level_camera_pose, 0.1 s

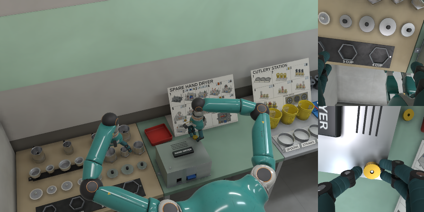R 186 1345 1217, 0 100 0, -51 0 86, 28, tips 0 -23 146, 12 21 146, -12 22 147. L -224 1261 1027, 0 100 0, 92 0 39, 126, tips 0 75 145, 12 -74 147, -12 -74 147. Base. Camera 2346, -1 68 74, 100 1 0
R546836554500600500449500586028t500500500i500500500m500500500 L444815507500600500592500539126t500500500i500500500m500500500 B500500500

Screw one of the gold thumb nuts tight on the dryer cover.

R547836555500600500417500556028t500501500i500501500m500500499
